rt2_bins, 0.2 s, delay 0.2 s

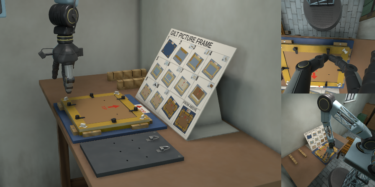R 397 73 103, 0 0 -100, 8 100 0, 0, tips 0 -11 175, 30 126 155, 0 10 177, -30 126 155. Base. Camera 26 -1308 538, 42 85 -31, 90 -45 0

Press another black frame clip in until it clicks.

0 128 128 111 128 128 128 255 128 128 128 128 128 128 128 128 128 128 128 128 128 128 128
